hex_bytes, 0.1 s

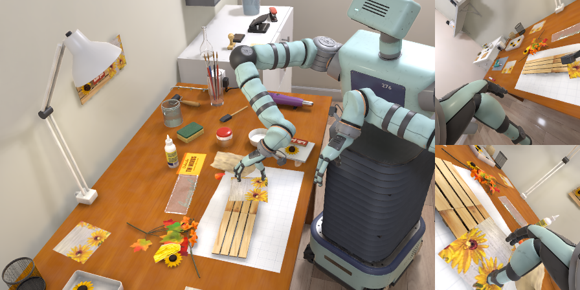R 33 920 1012, -1 100 0, -100 -1 7, 67, tips 13 0 105, 18 79 105, 4 79 105. L 240 759 839, 0 100 0, 72 0 69, 81, tips 13 10 103, 18 -89 104, 3 -89 105. Base. Camera 959, -5 61 79, 100 9 0

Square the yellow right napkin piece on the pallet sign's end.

80880882A8008008002CE800800800800800800800800800800800800800800800000800800800800800800800800800800800800
